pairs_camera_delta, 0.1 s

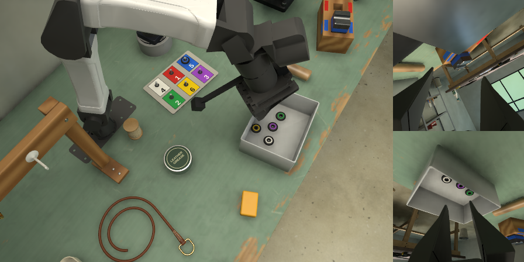R 130 -44 666, 45 35 82, -35 -78 52, 34. L 288 -408 801, 62 71 33, 76 -45 -46, 75. Camera 701, -6 -44 -90

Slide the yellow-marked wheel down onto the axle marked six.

R: position x=+23 y=+27 z=-11 rotation rx=+1.2 ry=-4.7 rz=+7.3 grip=+1 | L: position x=+0 y=+0 z=+0
